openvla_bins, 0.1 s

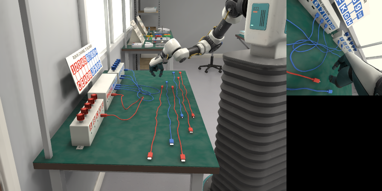R 84 -124 1550, 14 74 66, -94 -11 32, 9, tips 15 29 124, 15 64 125, 7 44 74, -10 40 66, -21 39 60. Base. Camera 507, -1 -94 -35

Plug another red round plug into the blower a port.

134 130 125 134 120 123 25 128 128 128 128 128 128 128 128 128 128 128 128 128 128 128 128 128 128
